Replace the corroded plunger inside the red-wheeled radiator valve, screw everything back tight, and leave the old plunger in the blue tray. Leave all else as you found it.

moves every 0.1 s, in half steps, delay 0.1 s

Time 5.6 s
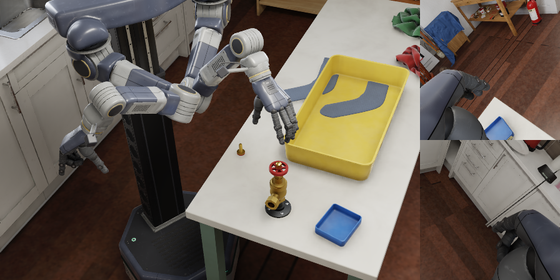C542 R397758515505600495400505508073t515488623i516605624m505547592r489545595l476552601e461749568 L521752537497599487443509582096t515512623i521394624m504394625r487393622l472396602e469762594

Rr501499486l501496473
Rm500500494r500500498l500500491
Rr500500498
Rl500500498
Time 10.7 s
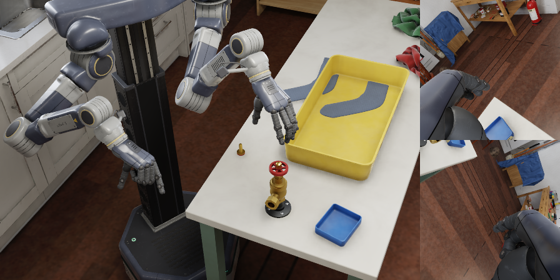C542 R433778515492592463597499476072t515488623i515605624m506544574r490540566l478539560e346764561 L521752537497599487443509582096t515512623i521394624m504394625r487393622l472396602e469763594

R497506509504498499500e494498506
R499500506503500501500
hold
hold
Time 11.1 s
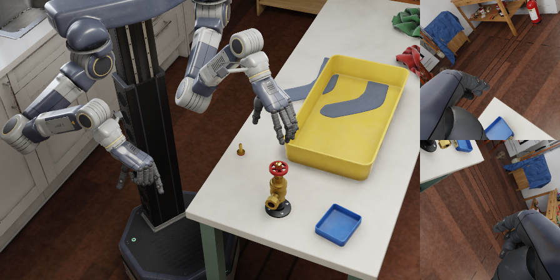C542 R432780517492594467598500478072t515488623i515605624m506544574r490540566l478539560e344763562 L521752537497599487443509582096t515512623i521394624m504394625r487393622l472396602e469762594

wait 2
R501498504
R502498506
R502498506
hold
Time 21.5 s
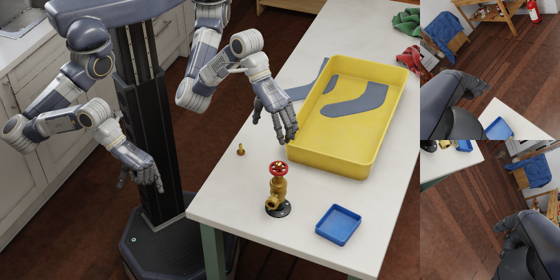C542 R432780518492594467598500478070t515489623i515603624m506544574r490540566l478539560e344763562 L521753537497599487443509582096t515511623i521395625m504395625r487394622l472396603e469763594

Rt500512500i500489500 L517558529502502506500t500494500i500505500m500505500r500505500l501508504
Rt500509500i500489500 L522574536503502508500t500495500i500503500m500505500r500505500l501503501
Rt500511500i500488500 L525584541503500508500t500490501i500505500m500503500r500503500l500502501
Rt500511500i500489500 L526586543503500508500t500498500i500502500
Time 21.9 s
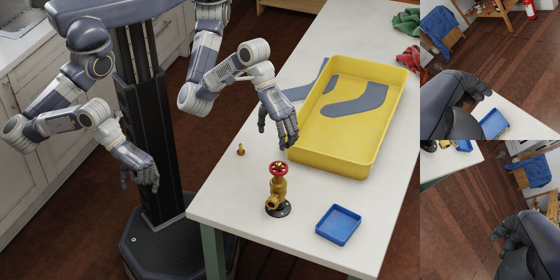C542 R432780518492594467598500478046t515504625i515585626m506544574r490540566l478539560e344763562 L524765543493599488444506582079t515500624i521406626m504405625r488405622l473407608e470771599

Rt500510500i500488500 L525582541501500509500t500489500i500504500m500503500e502544535
R499498503t500510500i500495500 L522568533t500503500i500499500m500501500e501532531
Rt500509500i500494500 L515552526501500504500t500503500i500499500
Rt500510500i500496500 L511534519m500499500
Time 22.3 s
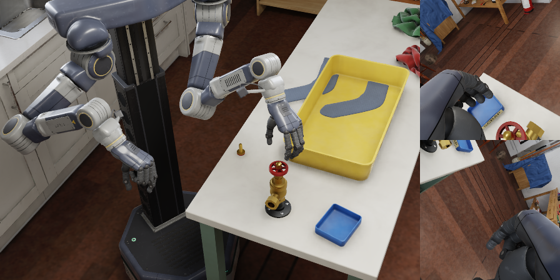C542 R432780518492594467598500478027t515516625i515571626m506544574r490540566l478539560e344763562 L529783551487599489443502582066t515492625i521411626m504410625r488408622l472407608e471781607

Rt500503499i500492499l501500499 L506520513501500502500
Rt501516496i502480494m500500498r500501498l501500498 L504508507
Rt500504499i500496499m501500500r500501500l500500499 L502502503
Rt501515497i502489497m500500498r500500498l500501498
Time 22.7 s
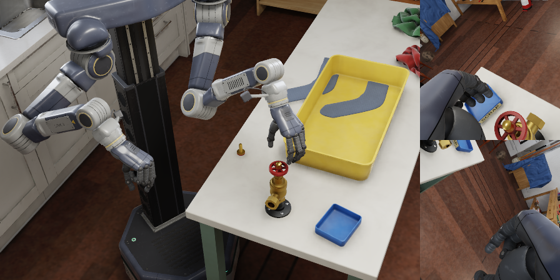C542 R432780518492594467598500478012t515526624i516562624m506544573r490540565l479539559e344763562 L531788553486599490443500582073t515497625i521409626m504409625r488408622l472407608e471784610

Rt499495502i498511503m500500502r500500501l500500501
Rm500500501
Ri498511502
L501498504
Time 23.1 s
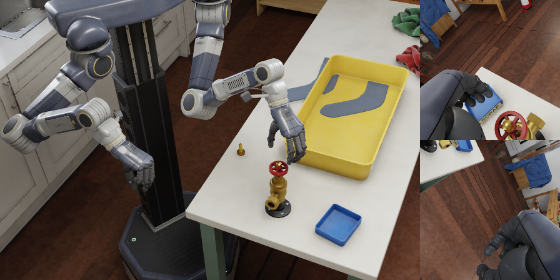C542 R432780518492594467598500478009t515530624i516563625m506544574r490540565l479539559e344763562 L531788553486599490443500582073t515497625i521409626m504409625r488408622l472407608e471784610

L499498506
hold
L501498504
hold
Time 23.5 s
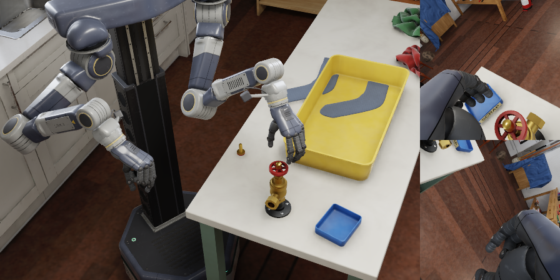C542 R432780518492594467598500478014t515526625i515567625m506544574r490540566l479539560e344763562 L530788553486599490443500582073t515497625i521409626m504409625r488408622l472407608e471784610

hold
Le511506502
Le530520513
Le544530523
Le549528527
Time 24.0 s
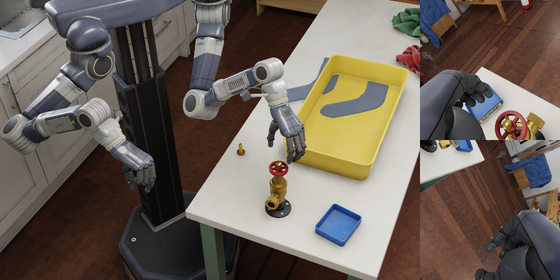C542 R432780518492594467598500478014t515526625i515567625m506544574r490540566l479539560e344763562 L531788553486599490443500582073t515497625i521409626m504409625r488408622l472407608e474786611

Le548524526
Le547520527
Le545516525
Le544514523
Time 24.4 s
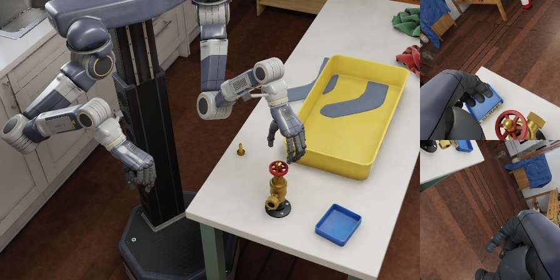C542 R432780518492594467598500478014t515526625i515567625m506544574r490540566l479539560e344763562 L531788553486599490443500582073t515497625i521409626m504409625r488408622l472407608e484792617

Le543512522
Le543510522
Le539506519
hold
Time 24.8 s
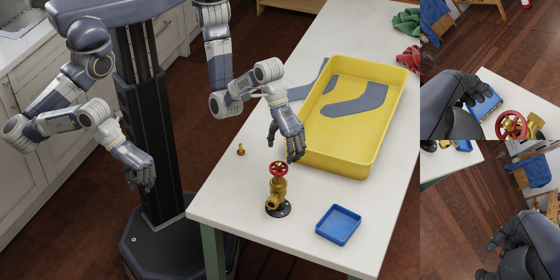C542 R432780518492594467598500478014t515526625i515567625m506544574r490540566l479539560e344763562 L531788553486599490443500582073t515497625i521409626m504409625r488408622l472407608e494795622

hold
hold
L499502503498504504500
L501508502496506508500
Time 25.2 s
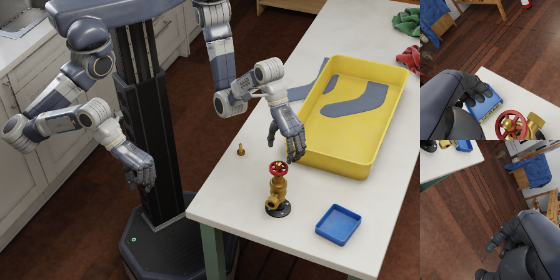C542 R432780518492594467598500478014t515526625i515567625m506544574r490540566l479539560e344763562 L531788553486599490443500582073t515497625i521409626m504409625r488408622l472407608e496795624

L502514503492508513500
L499520503489512519500
L499526503488514522500
L500528500487516523500
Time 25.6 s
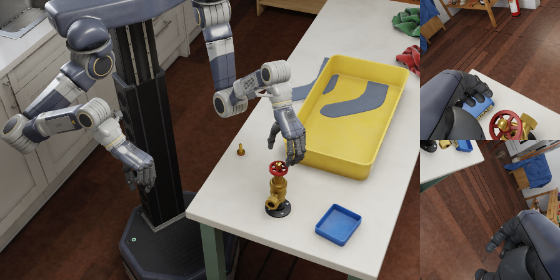C542 R432780518492594467598500478014t515526625i515567625m506544574r490540566l479539560e344763562 L530791553476596486449499586073t515497625i521409626m504409625r488408622l472407608e496796626

L500528500485518524500
L498530501487522523500
L501532502492528517500
L502536499496536512500
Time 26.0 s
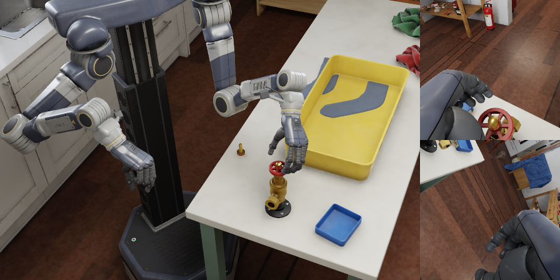C542 R432780518492594467598500478014t515526625i515567625m506544574r490540566l479539560e344763562 L529797553457588482462500592073t515497625i521409626m504409625r488408622l472407608e497798629

L502538499498542508500
L502540499499546506500
L502536499499544503500
L500532500499538503500
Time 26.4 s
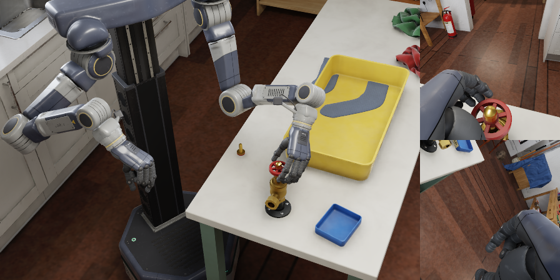C542 R432780518492594467598500478014t515526625i515567625m506544574r490540566l479539560e344763562 L529806552447585496492499600073t515497625i521409626m504409625r488408622l472407608e503795625

L500528500498530501500
L501526502498524501500t500498500i500503500m500504500r500504500l501504501
L499532503500514500500t500497500i500504500m500505500r500505500l501505501
L499538503500506500500m500505500r500505500
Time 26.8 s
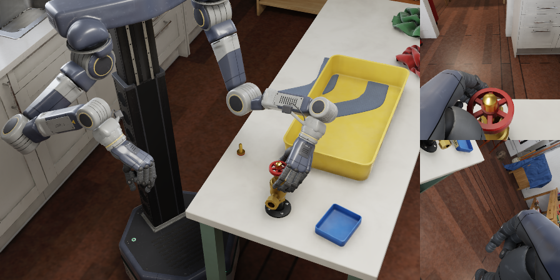C542 R432780518492594467598500478014t515526625i515567625m506544574r490540566l479539560e344763562 L529813552446584509517500599072t515497625i521410626m504409625r488409622l472408608e508791622

L499534503t500497500i500503500r500503500
L501522502t500493500i500506500m500506500r500506500l500505500
L499510503t500490500i500511500m500512500r500512500l500513500
Lt500490500i500511500m500512500r500512500l499513500
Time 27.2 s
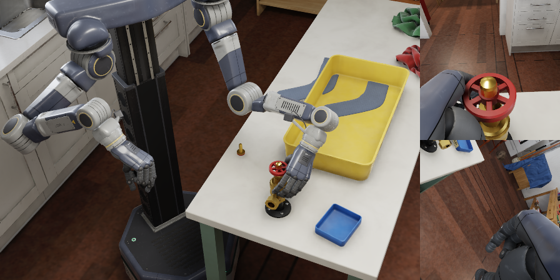C542 R432780518492594467598500478014t515526625i515567625m506544574r490540566l479539560e344763562 L529820552446584511519500598063t515493625i521415626m504415625r488414622l473413609e508791622

Lt500490500i500512500m500505500r500512500l500510500
Lt500498500i500501500m500501500r500504500l500502500
Lt501485497i500507498m500505498
L501500504t502469492i499516496m500510497
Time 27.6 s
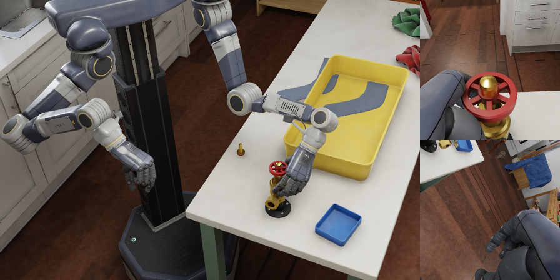C542 R432780518492594467598500478014t515526625i515567625m506544574r490540566l479539560e344763562 L529820552446584510519500598049t515486625i521422626m504421626r488428622l473427609e508792622

Lt504458486i499524494m500515496
L501498502500498500500t503460486
L501498502500492500500t503459485i499526493m501518496r500503500l500503500
L502498503500484500500
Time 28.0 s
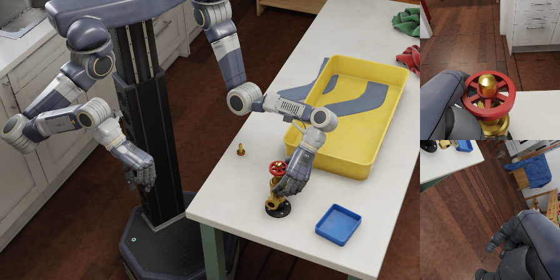C542 R432779518492594467598500478014t515526625i515567625m506544574r490540566l479539560e344763562 L529820552446584510519500598046t516482624i521422625m503420625r488427622l473425609e508792623

L502498503500480500500i499527493
L502498503500478500500m501519495r500506498
L504498502500484500500
hold
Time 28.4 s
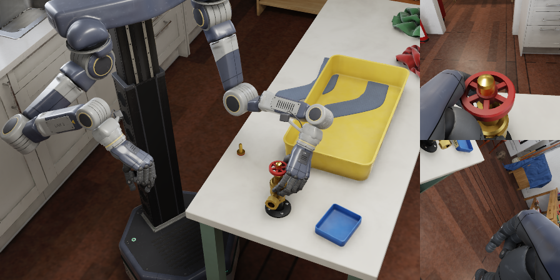C542 R432780518492594467598500478014t515526625i515567625m506544574r490540566l479539560e344763562 L528820552445584504507500600045t513482624i523423625m504420626r487428622l473428609e505795626

Lt507459485i497525493r501505499
hold
L504498502497494499500
L505498504497480499500t508459485
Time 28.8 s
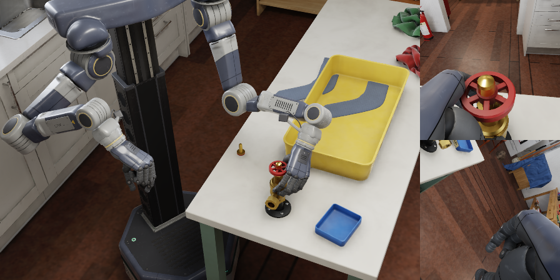C542 R432780518492594467598500478014t515526625i515567625m506544574r490540566l479539560e344763562 L528820552445584503505499600045t513482624i522424625m505420626r487429621l473428609e504795626

L504498507498460501500
L503498508500438500500
L501498509500422500500
L499498510500414500500
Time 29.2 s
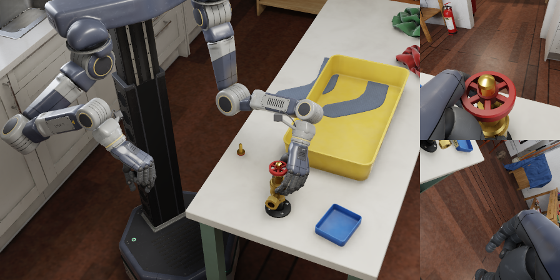C542 R432780518492594467598500478014t515526625i515567625m506544574r490540566l479539560e344763562 L528820552447584489479499598045t515482624i522423625m504421626r487430621l473428609e497800633

L498498511500414500500
L497498509500418500500
L494498509500424500500
L494498509500426500500
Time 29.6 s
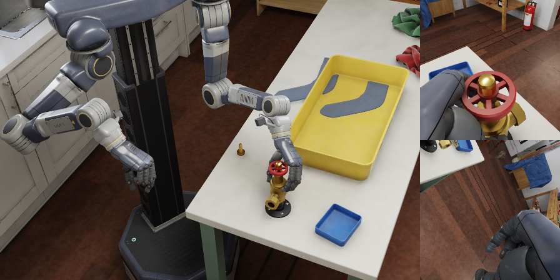C542 R432780518492594467598500478014t515526625i515567625m506544574r490540566l479539560e344763562 L529820552464584460425500567045t517482624i521423625m504421625r487431621l473428609e486805651

L493498507501426502500
L492498506501424502500
L492498506501420502500e487496458
L492498503500416500500e477492433
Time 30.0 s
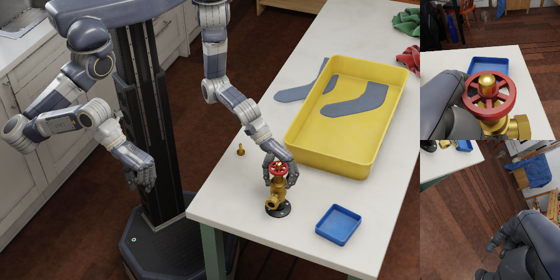C542 R432780518492594467598500478014t515526625i515567625m506544574r490540566l479539560e344763562 L529820552491584446401500517045t517482624i521423625m504421625r487431621l473428609e485805655

L492498503500416500500
L492498503499414503500
L493498500499414503500t502459485i499526493
L493498500501414502500
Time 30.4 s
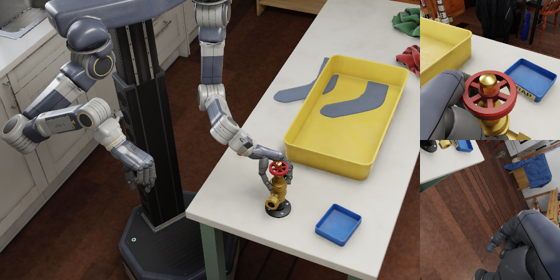C542 R432780518492594467598500478014t515526625i515567625m506544574r490540566l479539560e344763562 L529820552525583450410500456045t518482624i521423625m504421625r487431621l473428609e479802639

L492498498501414502500
L493496497499422503500
L494496499499436503500
L494496499501452502500t501476494i498515497m500510498r500501500
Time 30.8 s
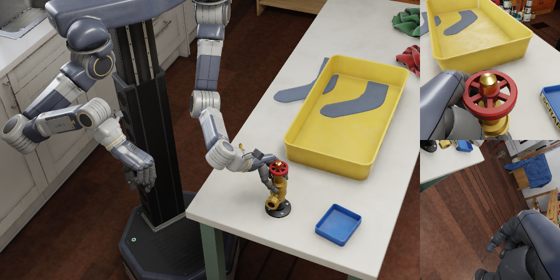C542 R432780518492594467598500478014t515526625i515567625m506544574r490540566l479539560e344763562 L529820552549583474452500412045t517482624i522423625m504421625r488431621l473428609e475790616

L496496501501468502500t500498500i500501500m500501500r500501500
Lt500501500i500499500m500499500r500499500l500498500
L495496503498508501500t500502500i500498500m500498500r500497500l500497500
L498496504499528503500t500503500i500497500m500497500r500496500l500495500
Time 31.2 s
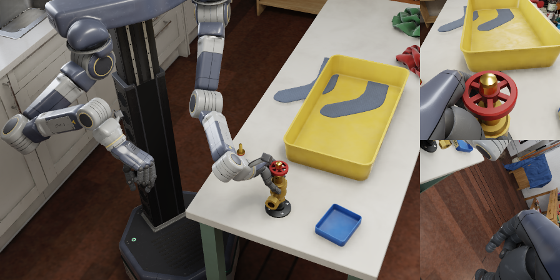C542 R432780518492594467598500478014t515526625i515567625m506544574r490540566l479539560e344763562 L529820552554583487476501403049t517484624i523421626m504420626r487431621l473428609e477782606

L499496506501546504500t500509500i500494500m500494500r500489500l500490500
L502492506506564508500t499512500i499489500m500488500r500485500l500485500
L504484507514584517500t498508500i499491500m500491500r500486500
L508476504523596523500t498502500i499498500m500498500
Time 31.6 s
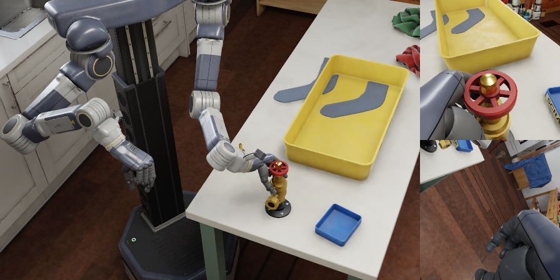C542 R431780518492594467598500478014t515526625i515567625m506544574r490540566l479539560e344763562 L528819551544585472446501416064t517492624i522414626m504413626r487420622l472416609e475791617

L508472502534600523500m500504500
L504474499541600518500
L503486498545600511500
L502496499542600501500t500495500i500506500m500506500r500505500l500504500e514506510
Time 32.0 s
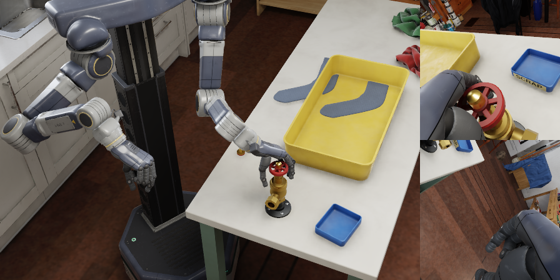C542 R432779518492594467598500478014t515526625i515567625m506544574r490540566l479539560e344763562 L528814552507597475403500475068t515494624i521412626m504412626r487412622l472410609e480798627

L500498500533600495500i500510500
L498498504520600494500i500504500m500505500r500505500l500504500
L500498507508600494500t500496500i500504500m500505500r500505500l500504500
L503500508502600499500t500496500l500504500
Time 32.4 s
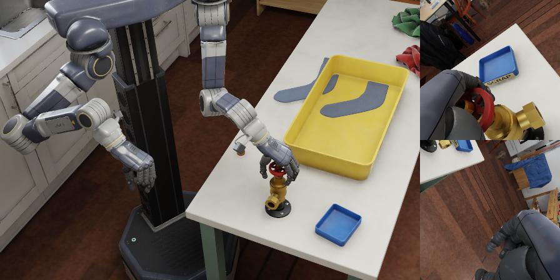C542 R432780518492594467598500478014t515526625i515567625m506544574r490540566l479539560e344763562 L528814552499600499412500548057t515490624i521420626m504417626r487417622l472415609e484800631

L503500505500602500500t500496500m500503500r500503500
L503500505500602500500i500502500
L503500505500600500500t500489499i499507499m500504499
L502500503498600501500t500498500i500502500m500501500
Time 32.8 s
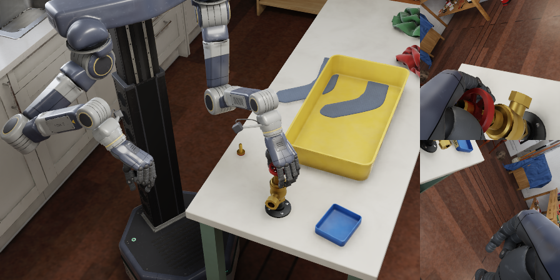C542 R432779518492594467598500478014t515526625i515567625m506544574r490540566l479539560e344763562 L528814553500600501470499595050t515486624i521421626m504421626r487421622l472419609e489801635

L502500503498600501500t500501500i500499500
L504498502498602501500
L504498502500602500500m500499500
L504498502500600500500t500497500i500502500m500501500r500504500l500504500
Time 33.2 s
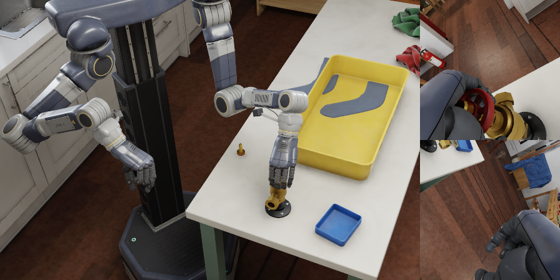C542 R432780518492594467598500478014t515526625i515567625m506544574r490540566l479539560e344763562 L529814553500600500543500590046t515484624i521423626m504422626r487421622l472419609e499796626

L502498503500600500500t501487498i500508499m500504499e556444444
L501498502500590500500t500494500i500507500m500507500r500506500l500506500
L501498502500570500500t500496500i500505500r500506500l500506500
L502498503498546501500t500489498i500506499m500504499r500507500l500506500
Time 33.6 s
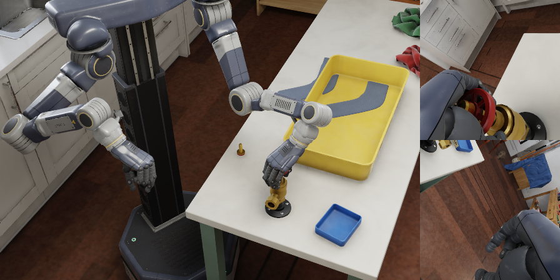C542 R432780518492594467598500478014t515526625i515567625m506544574r490540566l479539560e344763562 L529814552500600501592500538034t516476623i521428625m504426625r487425622l472423609e511785615

L501500502498522501500t502472491i499514496m500506497
Lt504462483i499520493m500509496
L499498503t504469486l500501500
Lt504468486i499520494m500508499r500503500l500504500
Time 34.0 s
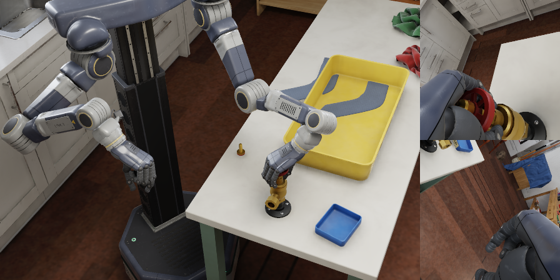C542 R432780518492594467598500478014t515526625i515567625m506544574r490540566l479539560e344763562 L530814553500600501598500517020t515468622i521433624m504433623r487432622l472429609e514781612

hold
Lm500507498
L498498501500496500500t504471487i499517495
L498498501500476500500t503473489i500515496m501505498
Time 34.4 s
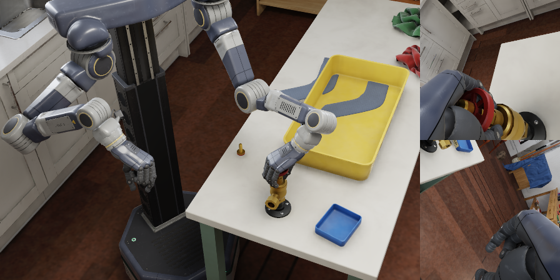C542 R432780518492594467598500478014t515526625i515567625m506544574r490540566l479539560e344763562 L530814553500600501598500518019t515468622i521434624m504434624r487434622l472432609e514781612

L497498502500452500500t503475490i500514496
L497498502500422500500t503476491m501504499
L497498502500400500500t503477491
L495498503500390500500t503478492
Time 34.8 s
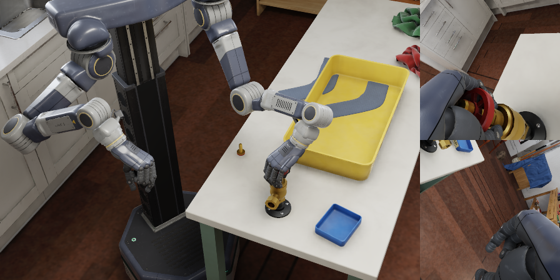C542 R432780518492594467598500478014t515526625i515567625m506544574r490540566l479539560e344763562 L530814553500600501587500550020t515468622i522434624m504433624r487434622l472433609e509788617

L497500502500388500500
L496500501500388500500
L496498501500388500500t504479492i498513497m500505498
L496500501499388498500t504478492
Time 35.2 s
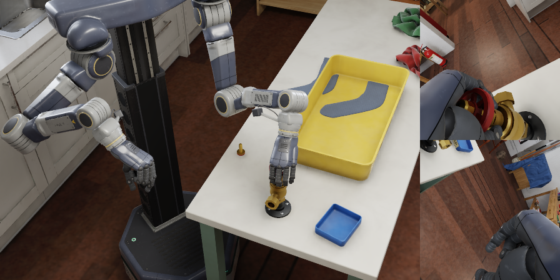C542 R432779518492594467598500478014t515526625i515567625m506544574r490540566l479539560e344763562 L529814553499600501522499598020t514469622i522434624m505433624r487434622l472433609e496798629

L497500499499388498500t505477492i499514497
L498498501500388500500t505475491i499515496m500506498e463502503
L500500500500388500500
L500500500499388498500
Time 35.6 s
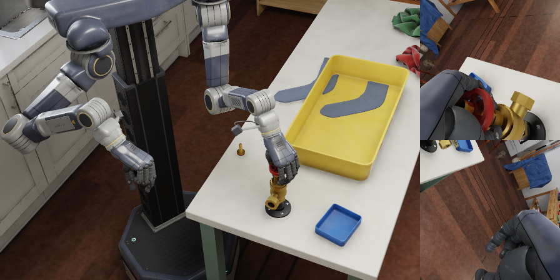C542 R432780518492594467598500478014t515526625i515567625m506544574r490540566l479539560e344763562 L528814552499600500443499582020t514468622i521433624m504433624r487434622l472433609e487801635

L500500500501388497500t505476491
L500500500502388499500
L501498502500390500500
L501498502502402499500
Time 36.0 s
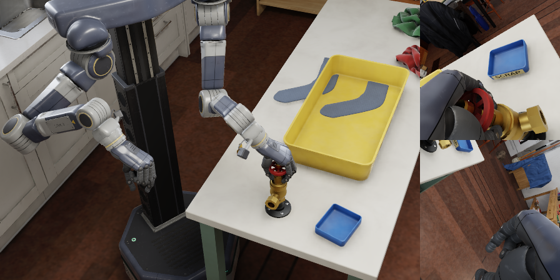C542 R432780518492594467598500478014t515526625i515567625m506544574r490540566l479539560e344763562 L528814552499600499401499513020t514468622i521433624m504433624r487434622l472433609e482796624

L499498503502418499500t504481493i499512497m500505498
L499498503500440500500t501492498i500505499m500502499
L499498503500462500500t500501500i500499500m500499500r500499500l500499500
L498498504502492499500t500502500i500498500m500498500r500498500l500498500
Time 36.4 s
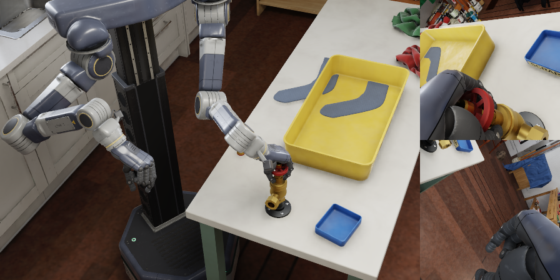C542 R432780518492594467598500478014t515526625i515567625m506544574r490540566l479539560e344763562 L529814551500600499412499453021t515469622i521433624m504433623r487434622l472433609e480786610

L498500504502520499500t500503500i500497500m500497500r500496500l500496500
L498500504500546500500t500503500i500497500m500496500r500495500l500495500
L498500504500566500500t500512501i500491501m500492501r500489500l500489500
L499500506500586500500t500512502i500490501l500490500
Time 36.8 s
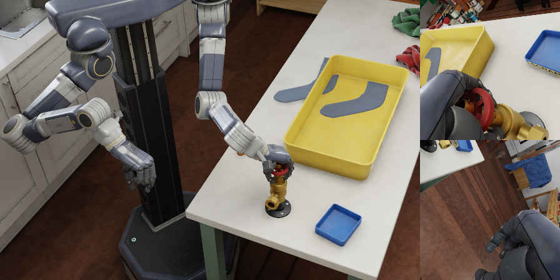C542 R432780518492594467598500478014t515526625i515567625m506544574r490540566l479539560e344763562 L528814551500600500407500462028t515472622i521428624m504430624r487431622l472429609e480788612

L499500506500602500500i499490500m500495501r500493500
L500498507500608500500i499494500m500497501
L502498506498610501500i499500500
L502500506498610501500i500504500
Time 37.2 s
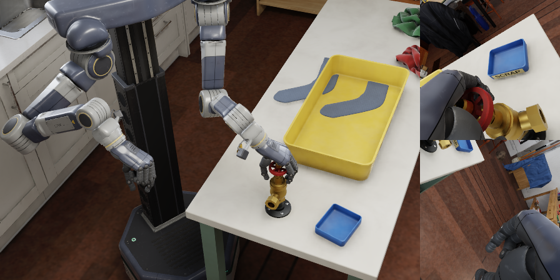C542 R432780518492594467598500478014t515526625i515567625m506544574r490540566l479539560e344763562 L528814552499600501406499533049t514484624i521417625m504423625r487421622l472419609e483798628

L502500506499610498500i501505500
L503498505499610498500
L505498504498610501500
L505500504499612503500e536482460
